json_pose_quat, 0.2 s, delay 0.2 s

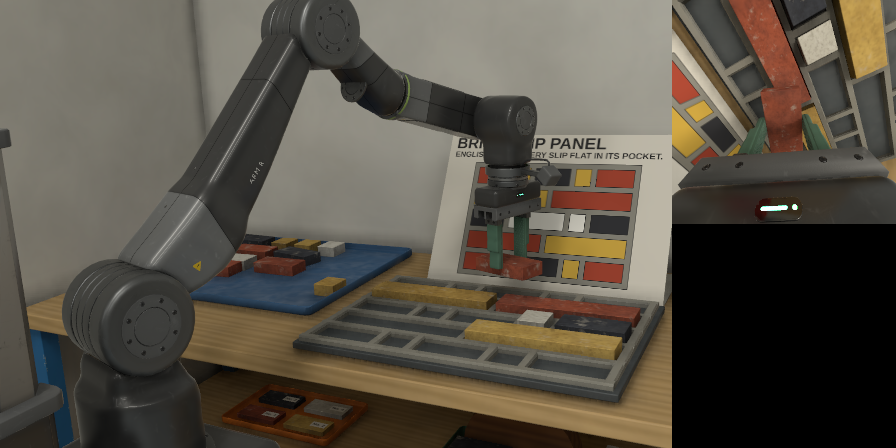R 640 -263 97, 0 1 -100, -93 37 1, 50. Base. Camera -540 -657 440, 83 51 -22, 51 -86 -6
{"arm": {"position": [0.640, -0.263, 0.097], "rotation": [0.001, -0.563, 0.827, 0.004], "gripper": 0.050}, "base": [0.000, 0.000, 0.000]}

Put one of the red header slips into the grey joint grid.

{"arm": {"position": [0.655, -0.346, 0.095], "rotation": [0.000, -0.678, 0.735, 0.001], "gripper": 0.040}}
